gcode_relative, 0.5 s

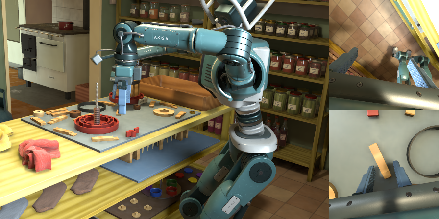R 528 -391 887, 11 30 -95, 98 -18 6, 40. L 409 430 1100, 0 0 -100, 0 -100 0, 110. Base. Camera 286 1582 1446, 0 -96 -29, -100 -2 6

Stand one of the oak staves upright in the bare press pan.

T1 G91 G1 X-4.2 Y-31.7 Z-34.4 A-1.5 B3.4 C10.4 S40.3
